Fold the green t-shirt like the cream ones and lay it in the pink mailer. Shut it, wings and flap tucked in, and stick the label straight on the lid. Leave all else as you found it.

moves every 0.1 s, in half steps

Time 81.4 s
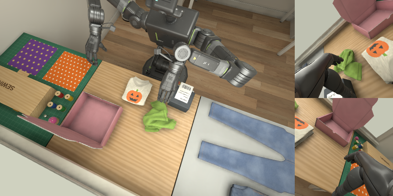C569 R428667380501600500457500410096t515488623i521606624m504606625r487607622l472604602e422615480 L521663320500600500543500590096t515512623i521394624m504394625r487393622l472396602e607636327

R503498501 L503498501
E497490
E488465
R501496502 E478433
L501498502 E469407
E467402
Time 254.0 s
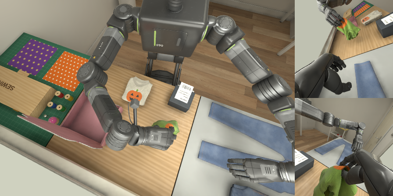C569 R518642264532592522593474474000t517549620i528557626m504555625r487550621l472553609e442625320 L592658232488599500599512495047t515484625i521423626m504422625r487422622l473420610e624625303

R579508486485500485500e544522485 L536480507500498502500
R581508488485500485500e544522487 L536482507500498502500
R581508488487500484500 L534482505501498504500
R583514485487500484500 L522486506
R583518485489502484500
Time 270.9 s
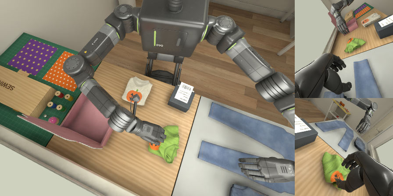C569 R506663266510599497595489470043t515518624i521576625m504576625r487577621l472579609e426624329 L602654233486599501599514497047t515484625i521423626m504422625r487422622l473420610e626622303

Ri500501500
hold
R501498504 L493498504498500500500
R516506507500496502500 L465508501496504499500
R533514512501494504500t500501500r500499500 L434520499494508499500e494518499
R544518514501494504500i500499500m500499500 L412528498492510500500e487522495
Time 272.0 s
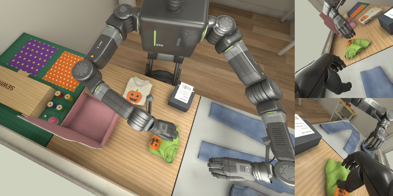C569 R521670270505600499597494478042t515518624i521576625m504576625r487577621l472578609e435625324 L572664231485599493598514483047t515484625i521423626m504423625r487422622l473420610e620630301

R544518516501494504500 L410528498492510502500
R544518516501494504500r500499500l500499500 L410528498490510502500t500499500i500501500r500501500
R537520511501494504500t500504500i500498500m500499500 L414532501492510502500e458514486
R528526509501496504500t500501500i500499500 L416536507494508501500e461516490
R524528507501496504500t500504500i500498500 L420536510494508501500e464518493
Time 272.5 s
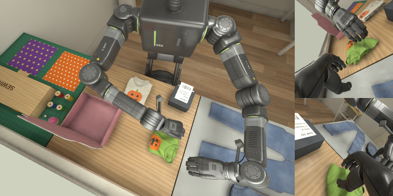C569 R530675272502600500598498482039t515520624i521574625m504575625r487576621l472577609e442626320 L553671231483598489596514476046t515484625i521423626m504423625r487423622l473420610e610634298

R524528507501496504500t500499500i500501500r500499500 L419538512494508501500t500499500m500501500l500501500
R524528507499496504500i500500501 L421540512494508501500
R522528508499496504500i500500501 L419540512494506501500
R522528508501496506500i500499500 L419538512495506503500
R522526508 L423538512495506503500
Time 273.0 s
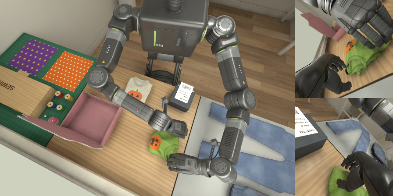C569 R536683273497600501599503485040t515519624i521574626m504575625r487575621l472577609e449629318 L532683233481597486594514468044t515483625i521423626m504424625r487423622l473421610e600640297

R515516505 L449522508
L478508504
R498498502498500500500
hold
hold
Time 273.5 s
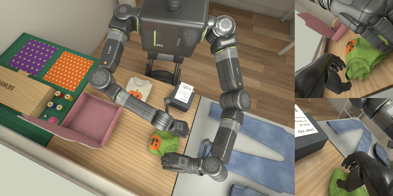C569 R538685274497600500599503486040t515519624i521574625m504575625r487575621l472577609e451630318 L527685234480597485593514467044t515483625i521423626m504424625r487423622l473421610e596642296

hold
hold
L500496502
hold
L500496502
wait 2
R498508502 L499506504
R498516502 L497516505
R498524502 L495524507
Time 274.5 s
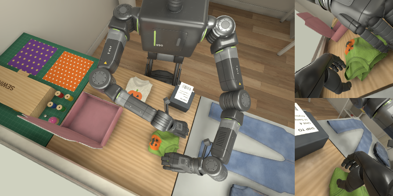C569 R537686274497600500599503486040t515519624i521574625m504575625r487575621l472577609e451631318 L527686234480597485593514467044t515483625i521423626m504424625r487423622l473421610e596643297

R498524500 L495522505
R496524503 L495522505
R496522503 L497520505
R496512503 L497514507
hold
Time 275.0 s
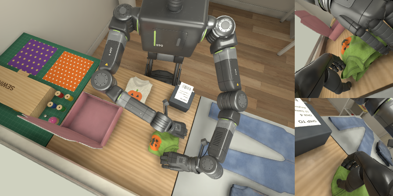C569 R537692274497600500599503486040t515519624i521574625m504575625r487575621l472577609e451634318 L527691234480597485593514467044t515483625i521423626m504424625r487423622l473421610e595645297

R498500502
Rt500502500i500498500m500498500r500498500l500498500 Lt501497500i500503500m500502500r500503500l500501500
Rt501504500m500499500r500494500l500494500 Lt501495500m500501500r500507500l500507500
Rt500501500i500499500m500498500r500498500l500499500 Lt502490498i500506499m500503499
Rt501505500i500497500r500496500l500495500 Lt502484497i500508498m500504499r500505500l500506500
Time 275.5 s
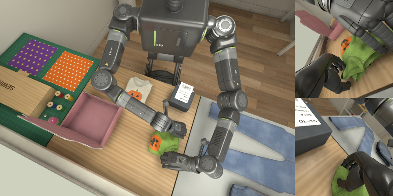C569 R537692274497600500599503486037t515521624i521572625m504573625r487571621l472573609e451634318 L527692235480597484593514467038t514479624i521426626m504425625r487428622l473427610e595645297

Rt501509499i500495499m500498500r500496500l500496500 Lt501501500i501500500m500501500r500497500l500497500
Rm500498500 Li501497501
Rt501509498i500495499m500497499r500496500l500497500 Lt500507502i500498501m500500501r500498500l500498500
Rt500506499m500497500l500497500 Lt500504501r500501500
Rt500505499i500496500m500497500r500498500l500497500 Lt500500501i500503500m500502500r500503500
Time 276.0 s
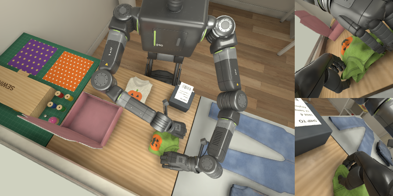C569 R537692274497600500599503486023t516530623i521566624m504570625r487566621l472569609e451634319 L526692235480597485593514467034t515476624i521428626m504427625r487426622l473425610e595646298

Rt500507499i500496500m500496500r500498500l500497500 L500500500t500498500r500507500l500506500
Rt501509498i500495499m500496499r500497500l500497500 Lt501492499i500505499m500502499l500506500
Rt501509498i500494499m500496499r500497500l500497500 Lt501483496i500510498m500505499r500505500l500506500
Rt500504499i500497499r500497500l501497500 Lt502477492i499513496m501507498
Rt500499501i500500501r500497500l501497500 Lt501485495i500509498r500502500l500503500
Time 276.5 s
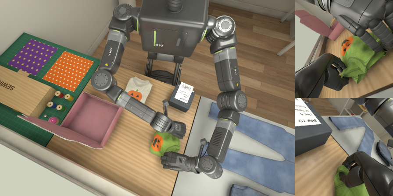C569 R537693274497600500599503486007t516540621i521559624m504564624r487562621l472564609e451634319 L526692234480597485593514467011t516461621i521437624m504433624r487434622l473432610e595646297

Rr500497500l500497500 Lt500499500i500503500m500503500r500503500l500503500
Rt500498501m500499501 Lt499507503i500499501m500500501r500503500
Rt500503499i500496499m500497500r500498500l500498500 Lt500503502i500502500m500501501r500503500l500503499
Rt500505499i500495499r500498500 Lr500503500l500503500
Rt501512496i499492498m500495499l500498500 Lt501495499i500504499m500503499
